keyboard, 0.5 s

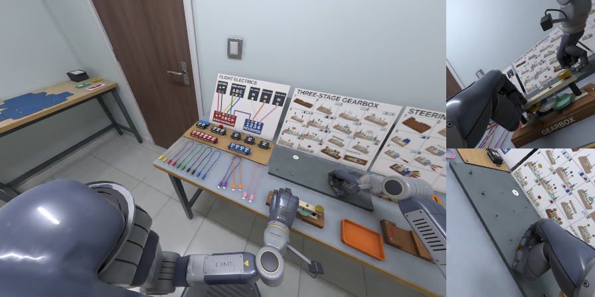R 455 552 325, 0 100 5, -7 -5 100, 2, tips 18 34 106, 18 58 108, 6 44 68, -10 41 60, -21 40 54. L 231 500 255, 35 63 69, -28 77 -57, 0, tips 21 -44 80, 18 -46 124, 6 -43 74, -10 -40 66, -22 -38 60. Base. Camera 573, 0 70 71, 100 0 0

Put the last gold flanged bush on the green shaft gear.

R> a1 r34 s1 x2
